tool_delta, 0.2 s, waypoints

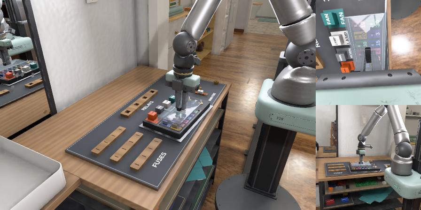R 84 430 756, 0 100 0, 84 0 -54, 13. Base. Camera 521, 0 49 87, 100 0 0

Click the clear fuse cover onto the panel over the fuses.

R501501508500500500487 B500500500
